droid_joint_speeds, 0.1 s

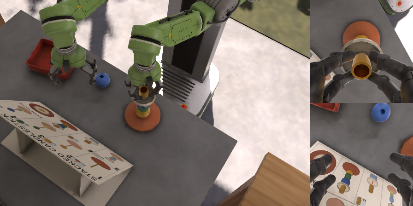R joints -7 20 71 18 128 138 14, 606 -133 203, 0 0 -100, -51 86 0, 86, tips 18 -51 147, 18 51 147, -18 51 147, -18 -51 147. L joints -16 -1 83 30 58 -146 34, 532 72 186, 0 0 -100, -76 65 0, 19, tips 18 17 147, 18 -17 147, -18 -17 147, -18 17 147. Torso joints 725. Base. Camera 972 307 1073, -42 -18 -89, -49 87 5

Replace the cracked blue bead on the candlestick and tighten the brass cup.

[0.00, -0.06, -0.07, 0.08, 0.06, -0.08, 0.06, 0.31, 0.000, 0.000, 0.000, 0.000, 0.000, 0.000, 0.000, 0.000, 0.000, 0.000, 0.000, 0.000, 0.00, -0.04, -0.06, 0.05, -0.10, 0.12, -2.14, 0.85, 0.000, 0.000, 0.000, 0.000, 0.000, 0.000, 0.000, 0.000, 0.000, 0.000, 0.000, 0.000, 0.038, 0.000, 0.000, 0.00]
